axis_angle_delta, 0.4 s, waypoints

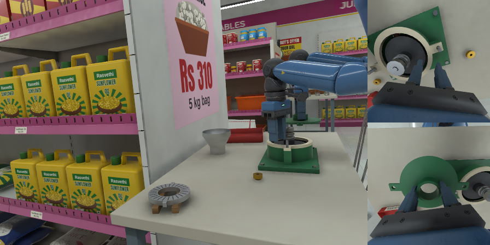R 270 -180 975, 0 0 -100, -16 99 0, 55. L 337 54 939, 0 1 -100, 49 87 1, 32. Base. Camera 246 954 1140, 43 -89 -14, -90 -42 -9

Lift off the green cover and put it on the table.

right position: -1.3 -6.3 -6.5; rotation: -0.71 -0.05 -0.70 0.7; gripper: 4.4
left position: 0.0 0.1 -2.1; rotation: -0.99 -0.17 -0.03 0.3
base: 0.0 0.0 0.0
